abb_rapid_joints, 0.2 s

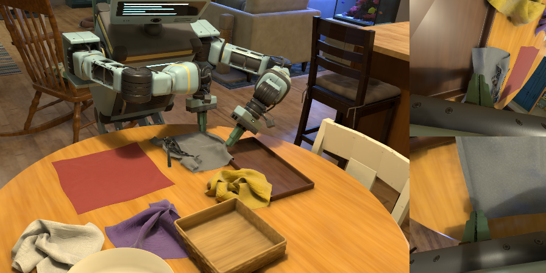R joints 126 -9 -96 106 80 -88 116, 344 117 21, 19 0 -98, 0 -100 0, 2. L joints 111 47 -79 101 107 -61 46, 535 115 51, 0 -65 -76, 0 -76 65, 0. Torso joints 290. Base. Camera 1532 -611 717, -75 47 -47, 51 86 5
T_ROB_R: MoveAbsJ [126.0,-8.8,-96.2,106.4,79.9,-88.1,116.1], vmax, fine, tool0;
T_ROB_R: g_MoveTo 1.7;
T_ROB_L: MoveAbsJ [110.5,47.2,-79.0,101.0,107.5,-61.0,46.1], vmax, fine, tool0;
T_ROB_L: g_MoveTo 0.4;
Set_torso [290.0];
Set_base [0.0,0.0,0.0];

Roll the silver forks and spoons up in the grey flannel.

T_ROB_R: MoveAbsJ [125.8,-8.9,-96.0,105.8,80.2,-88.0,115.6], vmax, fine, tool0;
T_ROB_R: g_MoveTo 13.7;
T_ROB_L: g_MoveTo 0.0;
Set_base [0.0,0.2,0.0];
